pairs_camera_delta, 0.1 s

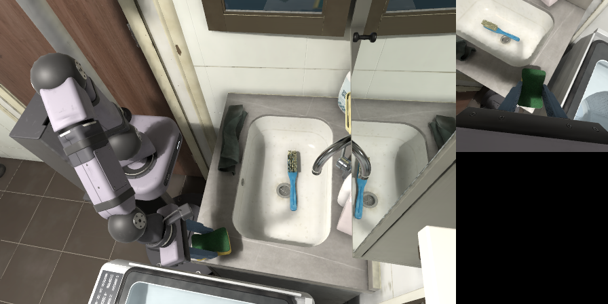R -48 238 806, 53 36 76, 19 83 -53, 52. Camera 1651, -15 -51 -85

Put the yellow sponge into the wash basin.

position x=+0 y=+0 z=-5 rotation rx=+0.1 ry=+0.3 rz=+0.4 grip=-1
